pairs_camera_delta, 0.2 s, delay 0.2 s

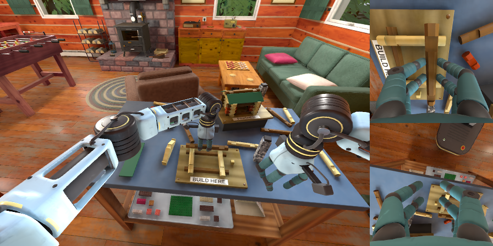R 249 157 408, 1 75 66, -99 8 -8, 32, tips 19 -24 131, 19 24 131, -19 24 131, -19 -24 131. L 85 102 659, 0 76 65, 9 -65 76, 17, tips 19 16 130, 19 -16 131, -19 -16 131, -19 16 131. Base. Head 13 40. Camera 575, 0 -76 -65

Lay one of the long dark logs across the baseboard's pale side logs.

R: position x=+0 y=+0 z=+0 grip=-1 thumb thumb_x=+0 thumb_y=+0 thumb_z=+0 index index_x=+0 index_y=+0 index_z=+0 middle middle_x=+0 middle_y=+0 middle_z=+0 ring ring_x=+0 ring_y=-1 ring_z=+0 | L: position x=+1 y=+17 z=+16 rotation rx=-0.6 ry=+0.0 rz=+0.0 grip=-15 thumb thumb_x=+0 thumb_y=-10 thumb_z=-4 index index_x=+0 index_y=+15 index_z=-6 middle middle_x=+0 middle_y=+15 middle_z=-6 ring ring_x=+0 ring_y=-16 ring_z=-6
